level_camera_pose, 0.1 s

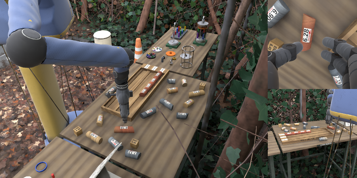R -80 859 884, 1 99 -12, -6 12 99, 39, tips 0 -31 177, 15 30 178, -15 30 178. Base. Camera 953, -2 61 79, 100 4 0
R480715471501599488494512599039t500500500i500500500m500500500 B500500500

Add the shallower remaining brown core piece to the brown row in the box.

R478719465500599487502513599039i500499500m500499500
